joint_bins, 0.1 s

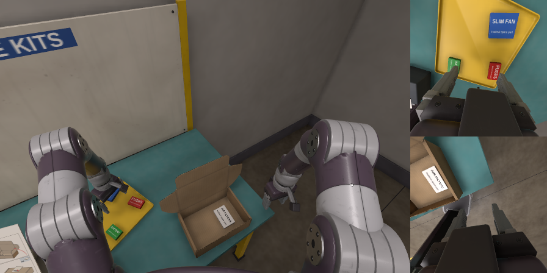R joints 11 20 40 97 1 24 -32, 400 -252 179, -1 1 -100, 34 -94 -1, 60. L joints 28 49 19 87 0 25 36, 433 391 111, -1 0 -100, 90 -43 -1, 91. Torso joints 795. Base. Camera 25 2 894, 71 1 -70, 2 -100 0

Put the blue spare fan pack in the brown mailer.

128 128 128 128 128 128 128 163 129 143 120 108 126 138 135 252 128 128 128 128
